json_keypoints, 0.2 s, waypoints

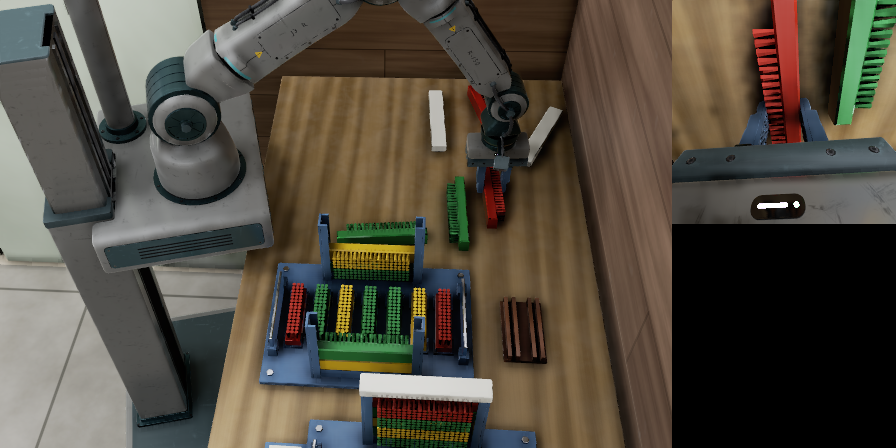R 607 -18 819, 0 0 -100, -98 20 0, 33. Base. Camera 166 -1020 1928, 8 65 -75, 98 -18 -4
{"arm": {"points": [607.7, -18.2, 938.9, 633.4, -23.1, 818.8, 581.6, -12.4, 818.9]}, "base": [0.0, 0.0, 0.000]}

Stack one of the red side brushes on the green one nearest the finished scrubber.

{"arm": {"points": [607.7, -18.1, 938.8, 617.3, -19.7, 818.8, 597.8, -15.7, 818.8]}, "base": [0.1, 0.0, 0.000]}
